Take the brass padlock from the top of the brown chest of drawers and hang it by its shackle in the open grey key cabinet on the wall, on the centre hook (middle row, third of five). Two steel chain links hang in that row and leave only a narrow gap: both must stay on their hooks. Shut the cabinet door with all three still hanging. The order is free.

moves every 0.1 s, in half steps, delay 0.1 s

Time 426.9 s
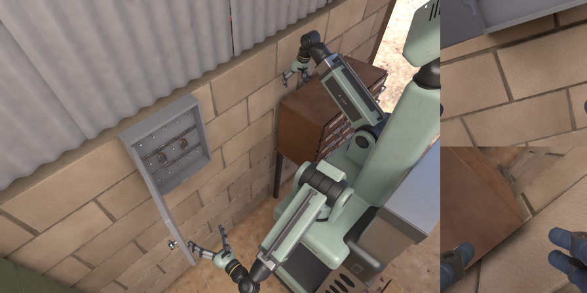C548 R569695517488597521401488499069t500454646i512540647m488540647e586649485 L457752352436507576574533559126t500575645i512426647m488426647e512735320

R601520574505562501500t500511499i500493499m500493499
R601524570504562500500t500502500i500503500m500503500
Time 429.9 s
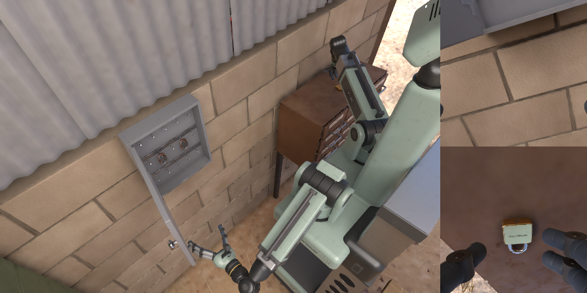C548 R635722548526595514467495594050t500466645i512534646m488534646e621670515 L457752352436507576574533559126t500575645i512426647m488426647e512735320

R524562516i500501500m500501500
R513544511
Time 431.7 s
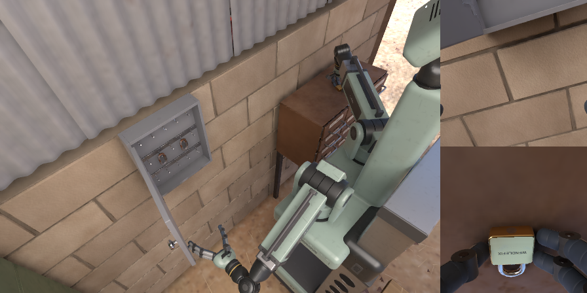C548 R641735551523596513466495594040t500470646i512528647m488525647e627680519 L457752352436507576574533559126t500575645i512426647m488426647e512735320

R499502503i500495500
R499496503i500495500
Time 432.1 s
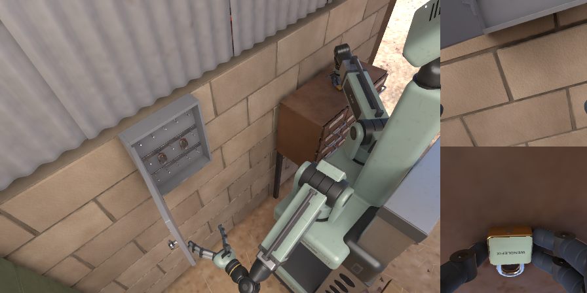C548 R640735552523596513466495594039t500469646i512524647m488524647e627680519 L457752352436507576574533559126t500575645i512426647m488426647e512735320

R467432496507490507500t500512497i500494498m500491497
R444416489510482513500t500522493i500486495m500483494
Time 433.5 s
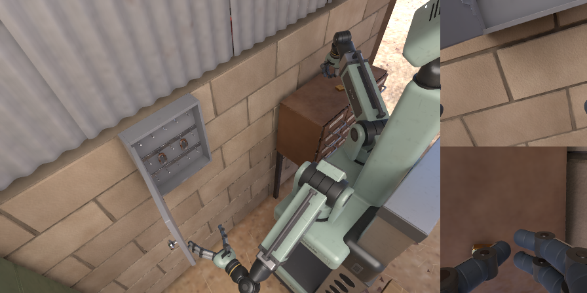C548 R619710546503596529446477581008t500486646i512511647m488510647e619661506 L457752352436507576574533559126t500575645i512426647m488426647e512735320

R545518505503514501500t500478500i500524500m500524500
R558524507501522495500i500514500
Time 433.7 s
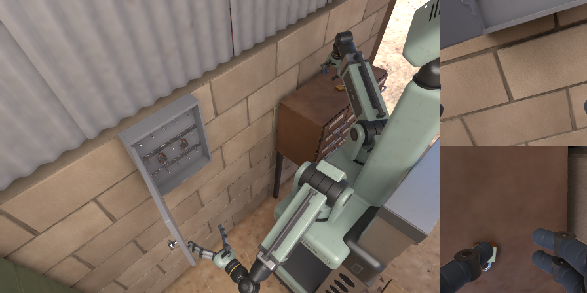C548 R621711547502595530448475582044t500469646i512530647m488529647e621662505 L457752352436507576574533559126t500575645i512426647m488426647e512735320

R551524506495526484500
R535520504489526474500
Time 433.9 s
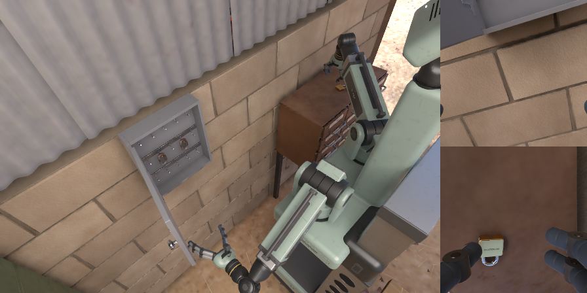C548 R627713547506595530453476585060t500461646i512538647m488537647e623663505 L457752352436507576574533559126t500575645i512426647m488426647e512735320

R520516502484522470500
R513510502485518472500
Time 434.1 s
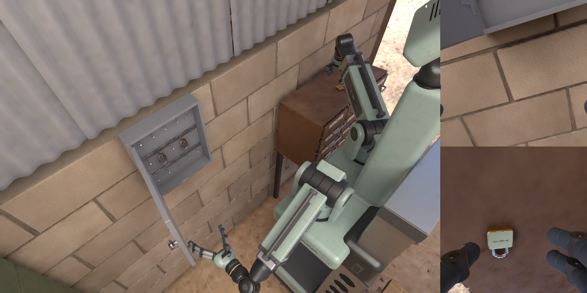C548 R630715547516595525459483590061t500460646i512539647m488538647e622665507 L457752352436507576574533559126t500575645i512426647m488426647e512735320

R505506501488514480500
R503504501492510486500
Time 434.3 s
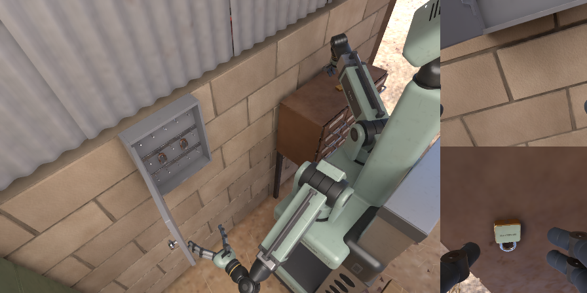C548 R631716547525595520462491592062t500460646i512539647m488538647e619666511 L457752352436507576574533559126t500575645i512426647m488426647e512735320

hold
R500500500498502497500
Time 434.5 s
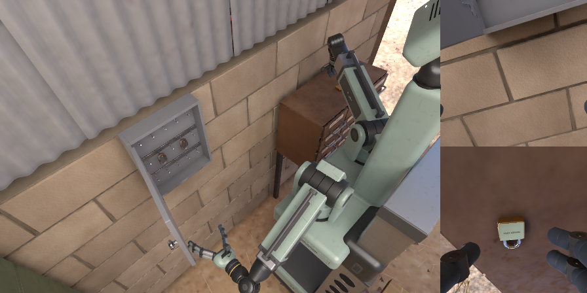C548 R631717547529594517465494593062t500460646i512539647m488538647e617666513 L457752352436507576574533559126t500575645i512426647m488426647e512735320

hold
hold
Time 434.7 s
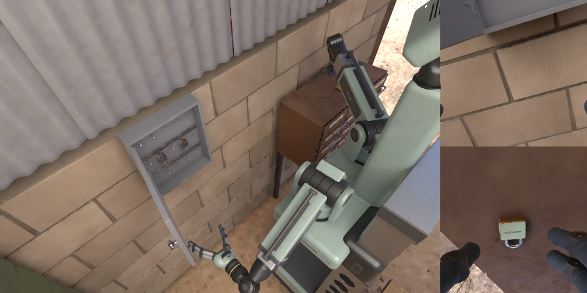C548 R631717547530594516465495594062t500460646i512539647m488538647e616666513 L457752352436507576574533559126t500575645i512426647m488426647e512735320

R504506502t500501500i500499500m500499500
R509514504499498503500t500506499i500495499m500495499
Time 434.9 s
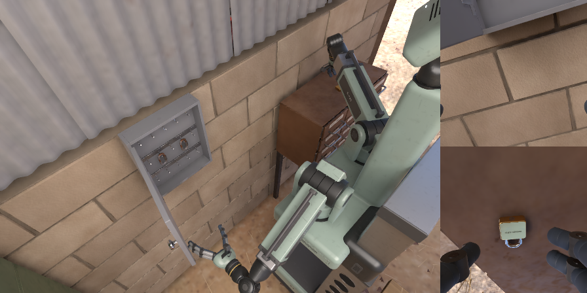C548 R631717547530594516465495594062t500460646i512539647m488538647e616666513 L457752352436507576574533559126t500575645i512426647m488426647e512735320

R521530508499498505500t500503500i500497500m500498500
R530544510496498509500t500508499i500494499m500494499
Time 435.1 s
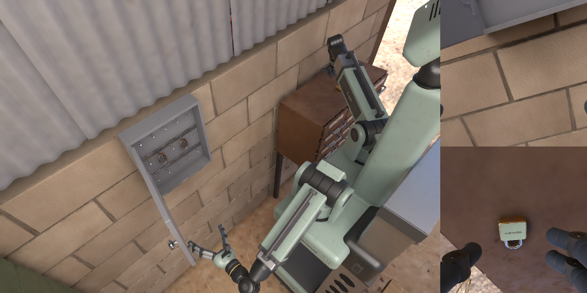C548 R632718547530594516465495593056t500463645i512536646m488536646e617667513 L457752352436507576574533559126t500575645i512426647m488426647e512735320

R537560515495498510500t500499500i500501500m500501500
R538566517495498510500i500501500m500501500
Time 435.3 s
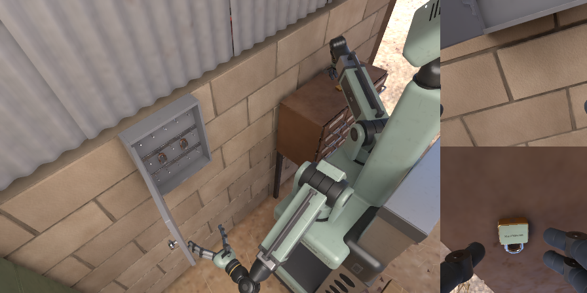C548 R635723548527595515464495593051t500466645i512534646m488534646e620670514 L457752352436507576574533559126t500575645i512426647m488426647e512735320

R530564515498498508500
R520554509
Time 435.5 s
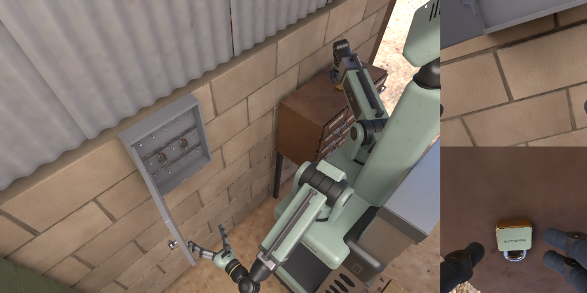C548 R639729550524596514464496593055t500464645i512535646m488535646e624674516 L457752352436507576574533559126t500575645i512426647m488426647e512735320

R512538504
R507524503
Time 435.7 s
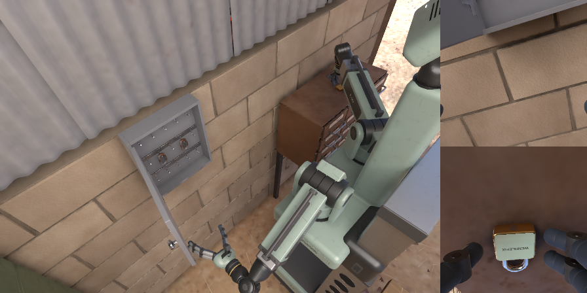C548 R640734550522596514464495593056t500463645i512535646m488535646e626678517 L457752352436507576574533559126t500575645i512426647m488426647e512735320

R502514503
hold
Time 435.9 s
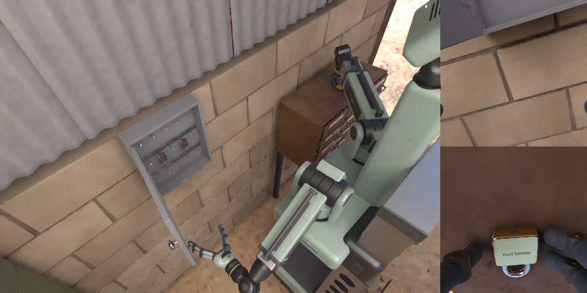C548 R641735550522596514464495593055t500464645i512536646m488536646e627680517 L457752352436507576574533559126t500575645i512426647m488426647e512735320

hold
Rt500499501
hold
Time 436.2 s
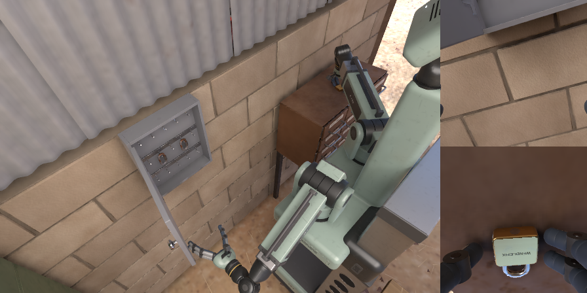C548 R641735550523596514464495593055t500463645i512535646m488536646e627680518 L457752352436507576574533559126t500575645i512426647m488426647e512735320

R502506503499500503500t500504501i500496501m500495500
R502506503496500512500
R500504504489498521500t500505500i500495500m500495500
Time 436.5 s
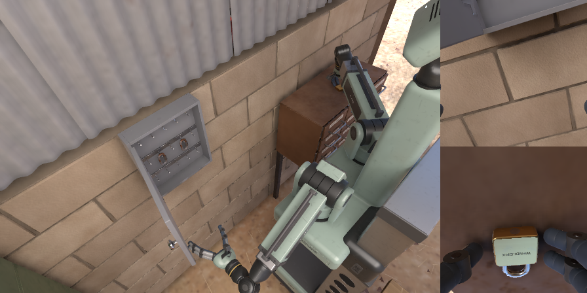C548 R641735550522597513464496593055t500463645i512535646m488535646e627680518 L457752352436507576574533559126t500575645i512426647m488426647e512735320

R500504504491498520500t500505500i500495500m500495500
Rt500505500i500495500m500495500
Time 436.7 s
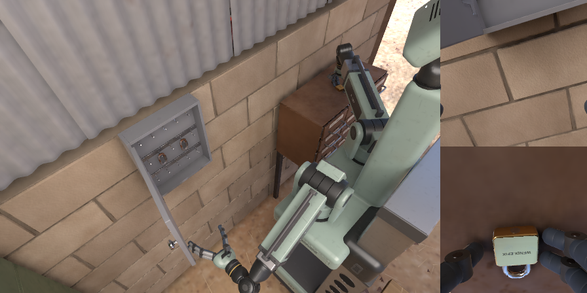C548 R641735550517598510464496593051t500465646i512534647m488531647e630679520 L457752352436507576574533559126t500575645i512426647m488426647e512735320

Rt500505500i500495500m500495500
Rt500505500i500495500m500500501
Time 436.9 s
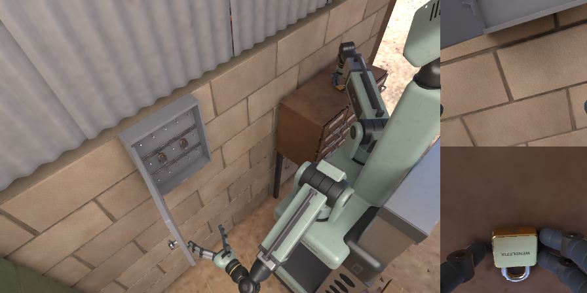C548 R641735551512599508464497593047t500466646i512531647m488529647e632679521 L457752352436507576574533559126t500575645i512426647m488426647e512735320

Rt500505500i500495500m500501500
Rt500505500i500495500
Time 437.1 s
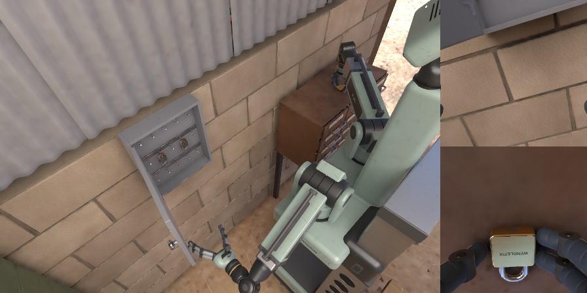C548 R641735551512599508463497593043t500468646i512528647m488527647e632679521 L457752352436507576574533559126t500575645i512426647m488426647e512735320

Rt500505500i500495500
Rt500505500i500495500
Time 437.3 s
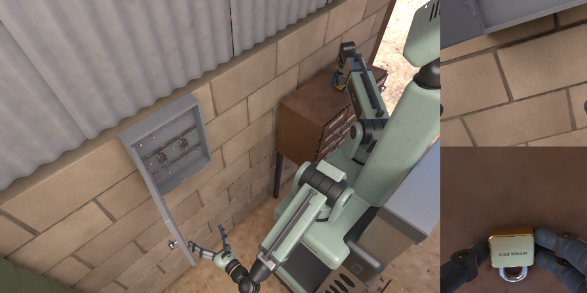C548 R641735551512599508463497593040t500470646i512526647m488528647e632679521 L457752352436507576574533559126t500575645i512426647m488426647e512735320

Rt500506498i500496499m500495499
Rt500516495i500488496m500487497
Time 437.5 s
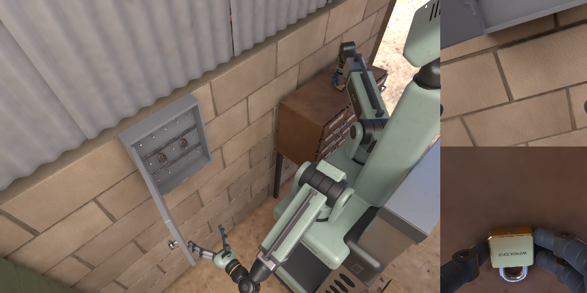C548 R641735551512599508463497593039t500471646i512525647m488528647e632678521 L457752352436507576574533559126t500575645i512426647m488426647e512735320

Rt500525490i500481493m500481494
Rt500526490i500479493m500481494
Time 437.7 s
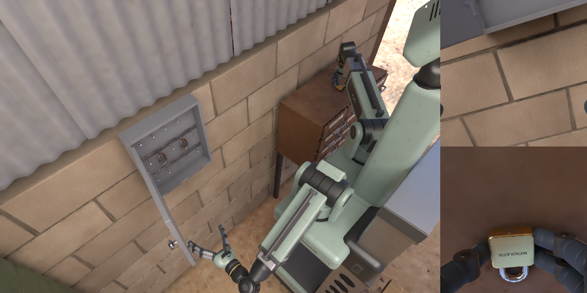C548 R641735551512599509463496593036t500472645i512525647m488525646e632679521 L457752352436507576574533559126t500575645i512426647m488426647e512735320

R498500501t500526490i500478493m500481494
R498496501
R498488501
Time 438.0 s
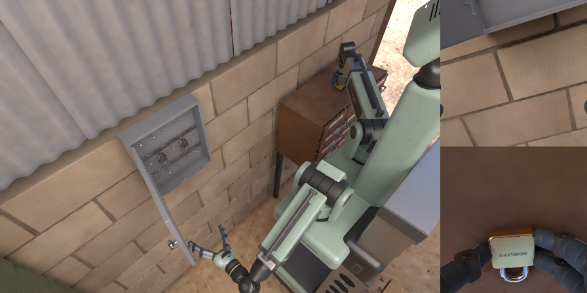C548 R641735551512599509463496593034t500473645i512524646m488525646e632679521 L457752352436507576574533559126t500575645i512426647m488426647e512735320

R498476501t500523492i500480494m500483495
R500466500t500518494i500484495m500487496
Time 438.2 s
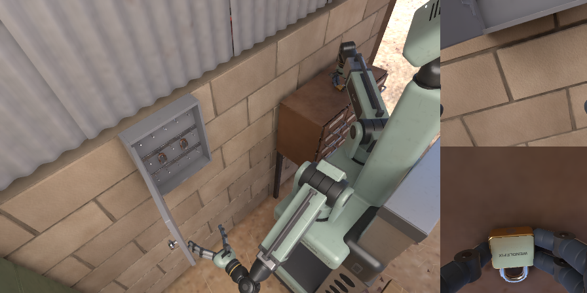C548 R641734551512599509463496593034t500473645i512524646m488525646e632678521 L457752352436507576574533559126t500575645i512426647m488426647e512735320

R500458500
R500452500t500520494i500483495m500486496
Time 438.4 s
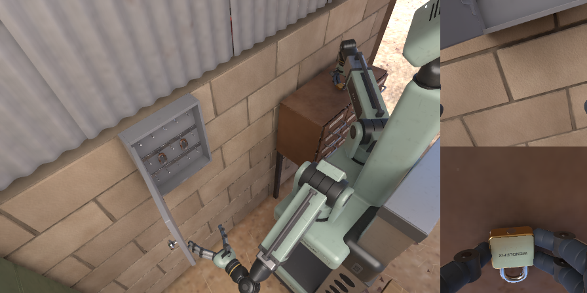C548 R641731551512599509463496593035t500473645i512524646m488525646e632676521 L457752352436507576574533559126t500575645i512426647m488426647e512735320

R499454503t500522493i500481494m500484496
R498466501t500525491i500479493m500482495
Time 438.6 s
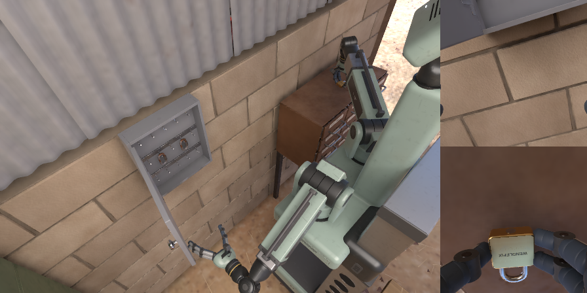C548 R641727551512599509463496593035t500473645i512524646m488525646e632673521 L457752352436507576574533559126t500575645i512426647m488426647e512735320

Rt500526490i500478492m500481494
hold
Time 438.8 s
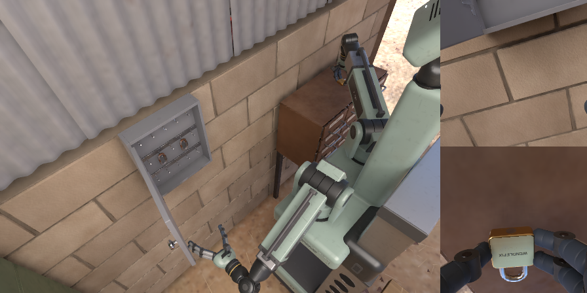C548 R641724551512599509463496593034t500473645i512524646m488524646e632670521 L457752352436507576574533559126t500575645i512426647m488426647e512735320

hold
hold
R493494500503498501500
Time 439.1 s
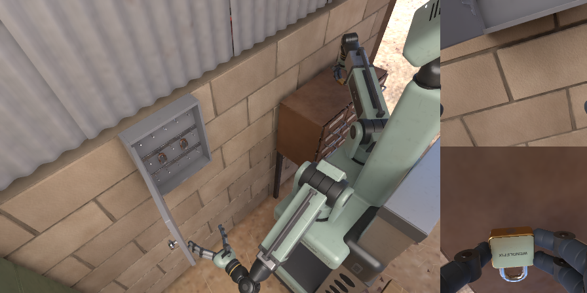C548 R641724551512599509463496593034t500473645i512524646m488524646e632670521 L457752352436507576574533559126t500575645i512426647m488426647e512735320

R482486497505494501500
R459472490512488504500
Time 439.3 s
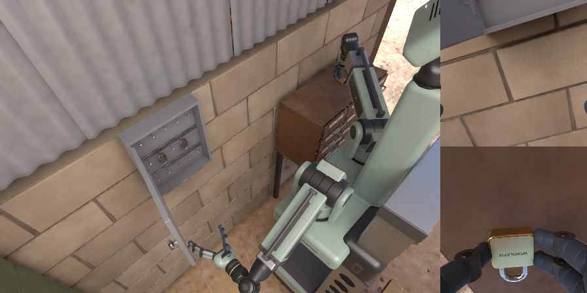C548 R640724551512599510463495593034t500473645i512524646m488524646e632670521 L457752352436507576574533559126t500575645i512426647m488426647e512735320

R438458484516482507500
R418444477520476509500
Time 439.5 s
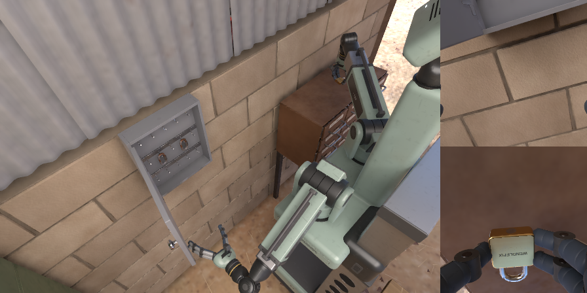C548 R636721550510599514459491591034t500473645i512524646m488524646e630668519 L457752352436507576574533559126t500575645i512426647m488426647e512735320

R403436472520470509500
R395432466518468510500
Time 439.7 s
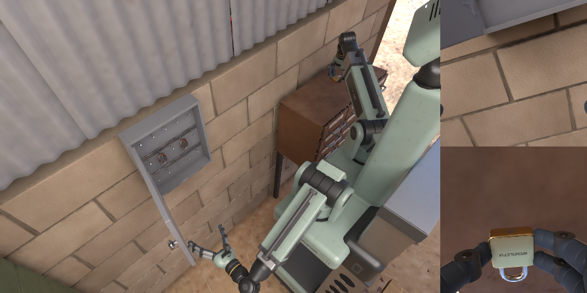C548 R629716548506598520453485587034t500473645i512524646m488524646e627665513 L457752352436507576574533559126t500575645i512426647m488426647e512735320

R391432463515468509500
R392432461510470508500
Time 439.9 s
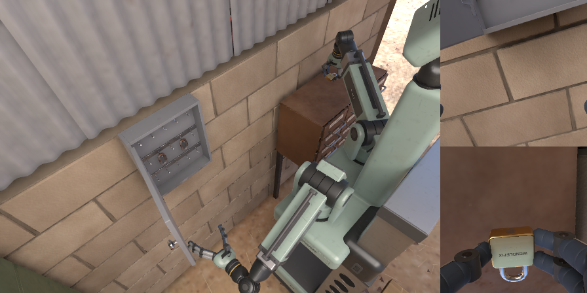C548 R619710545501597526445479581034t500473645i512524646m488524646e622661507 L457752352436507576574533559126t500575645i512426647m488426647e512735320

R392434458507470507500
R392436453506470506500
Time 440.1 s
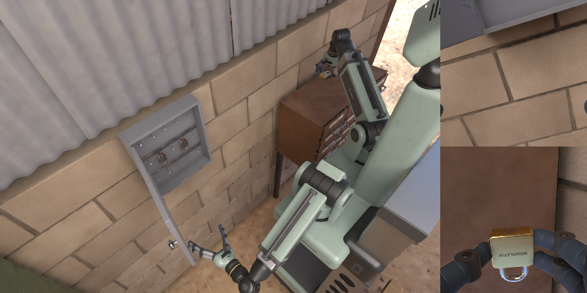C548 R609704541496596529438475574034t500473645i512524646m488524646e616658502 L457752352436507576574533559126t500575645i512426647m488426647e512735320

R392440449505470504500
R394442445504470502500
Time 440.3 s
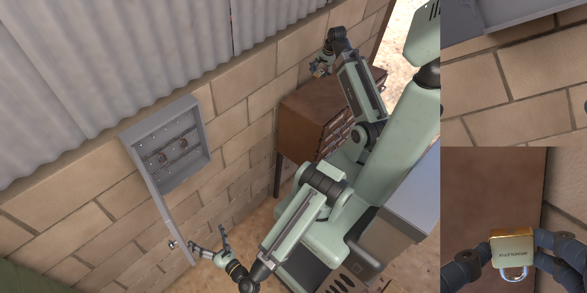C548 R599699537492595530432473568034t500473645i512524646m488524646e611653498 L457752352436507576574533559126t500575645i512426647m488426647e512735320

R396442444504470502500
R396444441504470502500
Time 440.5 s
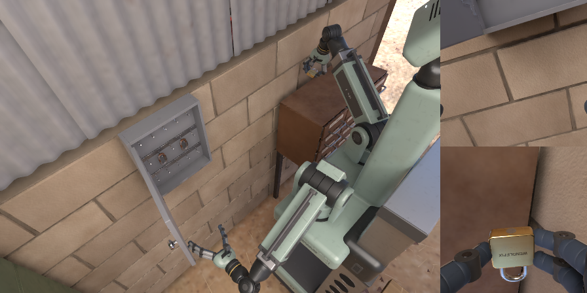C548 R590694532489594531426472561034t500473645i512524646m488524646e605650494 L457752352436507576574533559126t500575645i512426647m488426647e512735320

R396446437505472501500
R398448433505472501500
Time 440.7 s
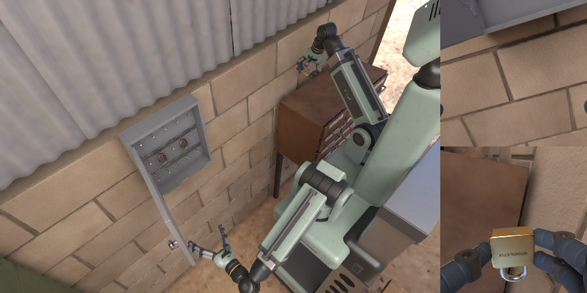C548 R581689527486594531421470553034t500473645i512524646m488524646e599646490 L457752352436507576574533559126t500575645i512426647m488426647e512735320

R399450430507472500500
R401450429509472499500
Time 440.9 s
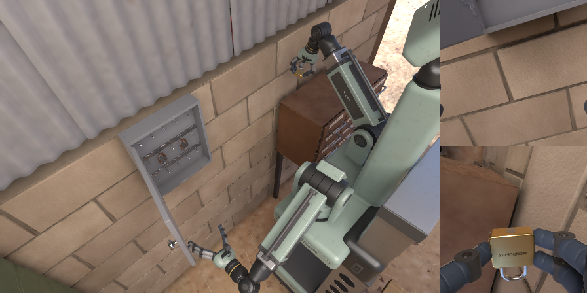C548 R571684521483593532417469546034t500473645i512524646m488524646e593643485 L457752352436507576574533559126t500575645i512426647m488426647e512735320

R400452428510474501500
R400452425513474502500
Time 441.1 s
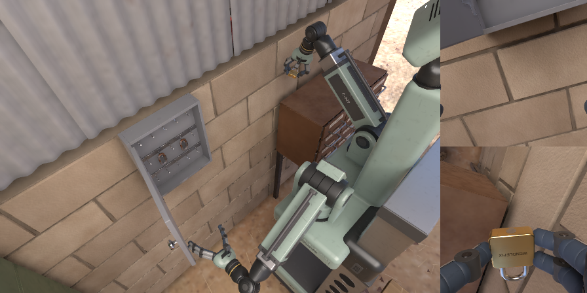C548 R562680514481592533413469538034t500473645i512524646m488524646e587640480 L457752352436507576574533559126t500575645i512426647m488426647e512735320

R401454422514474501500
R403454421517474501500
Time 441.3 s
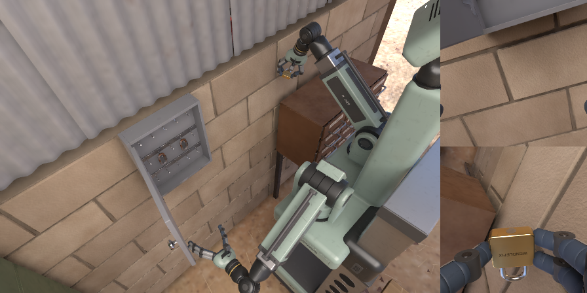C548 R553676507478591535410467530034t500473645i512524646m488524646e582637474 L457752352436507576574533559126t500575645i512426647m488426647e512735320

R404456420520476502500
R404456420523476503500
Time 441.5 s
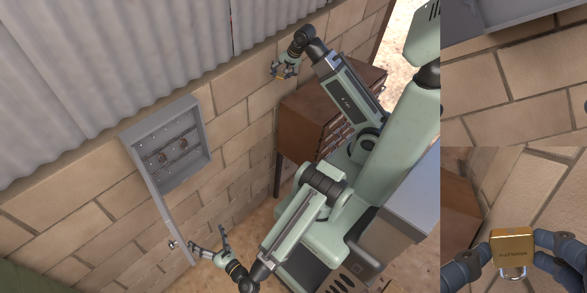C548 R545672500475589539408466521034t500473645i512524646m488524646e576634467 L457752352436507576574533559126t500575645i512426647m488426647e512735320

R404456420525476503500
R404454420528476504500
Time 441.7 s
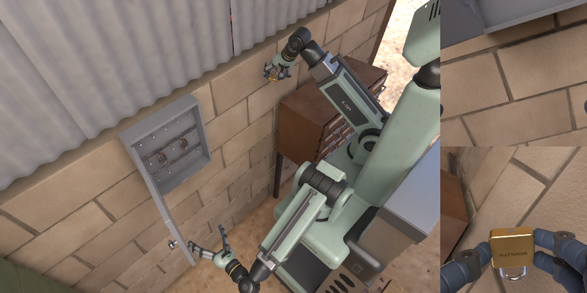C548 R536668493472586543407464511034t500473645i512524646m488524646e571633460 L457752352436507576574533559126t500575645i512426647m488426647e512735320

R406454419529476506500
R408454418533478508500
